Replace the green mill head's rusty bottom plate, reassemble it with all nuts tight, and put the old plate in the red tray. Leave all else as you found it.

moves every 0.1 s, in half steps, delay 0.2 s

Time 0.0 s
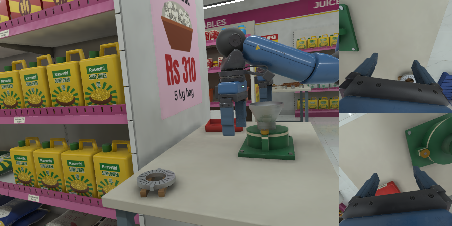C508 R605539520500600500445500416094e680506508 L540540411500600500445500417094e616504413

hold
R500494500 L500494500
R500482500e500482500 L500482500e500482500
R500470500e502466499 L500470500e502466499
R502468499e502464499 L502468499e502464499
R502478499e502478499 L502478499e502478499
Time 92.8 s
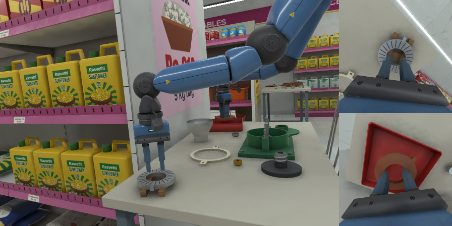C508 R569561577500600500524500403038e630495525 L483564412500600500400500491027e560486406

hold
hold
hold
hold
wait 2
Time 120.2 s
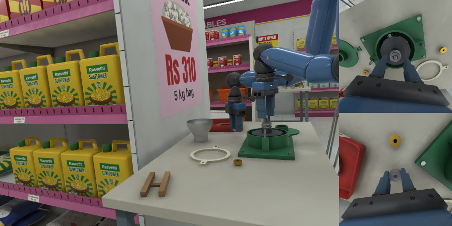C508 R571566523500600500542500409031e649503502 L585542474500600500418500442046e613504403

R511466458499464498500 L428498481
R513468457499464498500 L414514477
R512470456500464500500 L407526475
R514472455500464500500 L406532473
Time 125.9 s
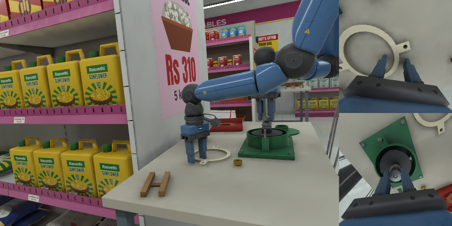C508 R586548474500600500443500583031e661504499 L516575455500600500419500441046e584497418

hold
hold
R498500501500498500512
hold
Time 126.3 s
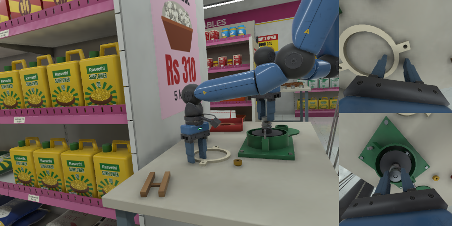C508 R586548474500600500452500588031e661504499 L516575455500600500419500441046e584497418

hold
R500500500
R500500500500492500500
R502500499500454500500
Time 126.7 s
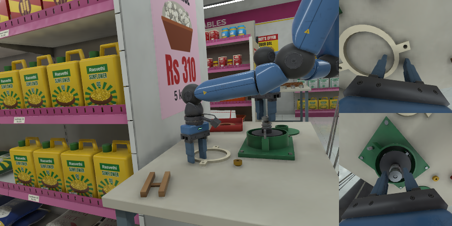C508 R586548474500600500451500587043e661504499 L516575455500600500419500441046e584497418

R502500499500414500500
R500500500500394500500
R500500500500390500500
R500498500500390500500
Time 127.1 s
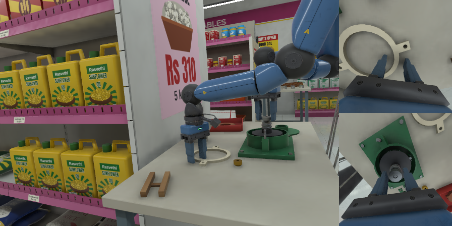C508 R586549474500600500413500549043e661504499 L516575455500600500419500441046e584497418

R500498500500392500500
R500500500500392500500
R500500500500390500500
R500500500500390500500
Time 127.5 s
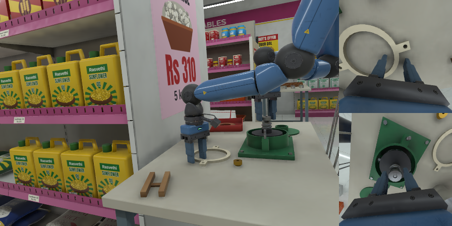C508 R586549474500600500405500468043e661504499 L516575455500600500419500441046e584497418

R500500500500392500500
R500500500500392500500
R500498500500390500500
R502498499500390500500
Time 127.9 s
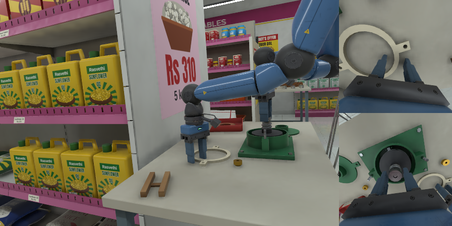C508 R586549474500600500460500408043e661504499 L516575455500600500419500441046e584497418

R502500499500392500500
R500500500500390500500
R500500500500390500500
R500500500501392502500
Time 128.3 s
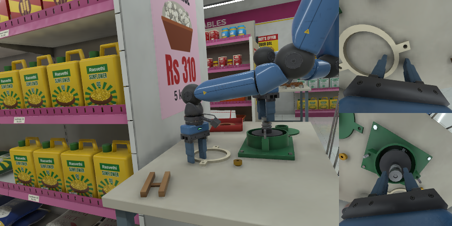C508 R586549474500600500542500409043e661504499 L516575455500600500419500441046e584497418

R500500500501392502500
R500498500502390499500
R500498500502390499500
R500500500500392500500
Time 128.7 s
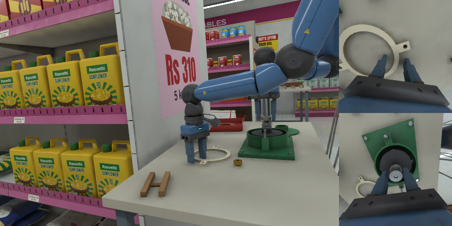C508 R586548474500600500598500481043e661504499 L516575455500600500419500441046e584497418

R500500500500390500500
R500500500500390500500
R502500499500392500500
R502498499500392500500
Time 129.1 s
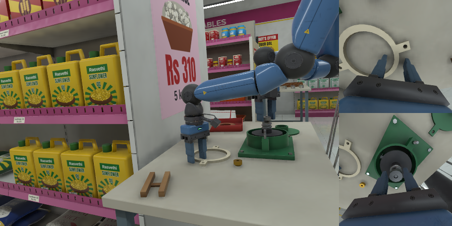C508 R586549474500600500580500560043e661504499 L516575455500600500419500441046e584497418

R500498500500398500500
R500500500500436500500
R500500500
hold
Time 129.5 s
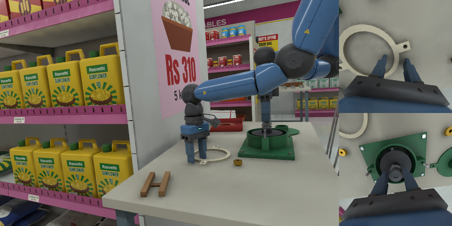C508 R586548474500600500534500594043e661504499 L516575455500600500419500441046e584497418

R500500500500500500500
hold
R500500500500500500477
hold
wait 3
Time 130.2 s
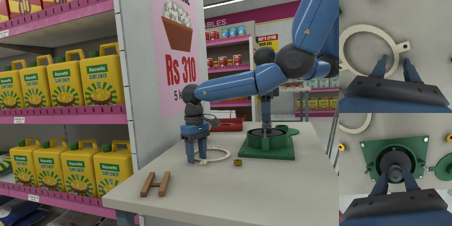C508 R586549474500600500533500595032e661504499 L516575455500600500419500441046e584497418

hold
R500498500500508500500
R500498500500548500500
R500498500500588500500
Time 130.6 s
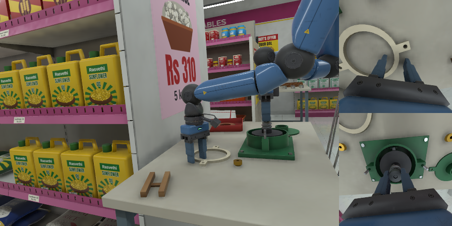C508 R586549474500600500535500594031e661504499 L516575455500600500419500441046e584497418

R500498500500606500500
R500498500500608500500
R500498500500608500500
R500498500500610500500
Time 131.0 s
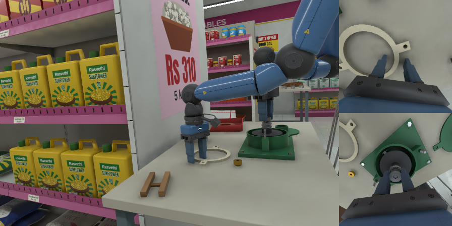C508 R586549475500600500589500546031e661504499 L516575455500600500419500441046e584497418

R500498500500610500500
R500498500500610500500
R499498498500610500500
R499498498500610500500
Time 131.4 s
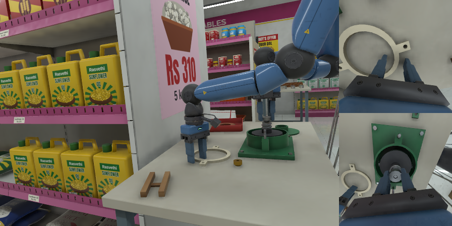C508 R586549475500600500593500464031e661504499 L516575455500600500419500441046e584497418

R499498498500608500500
R499498498500608500500
R499498498500610500500
R499498498500610500500
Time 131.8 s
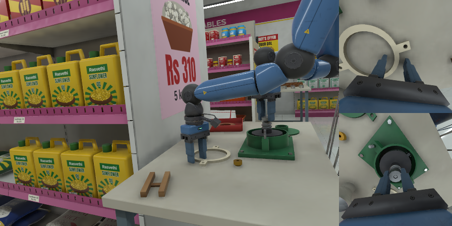C508 R586549474500600500536500407031e661504499 L516575456500600500419500441046e584497418

R499498498500610500500
R497498499500610500500
R497498499500610500500
R498498501500608500500
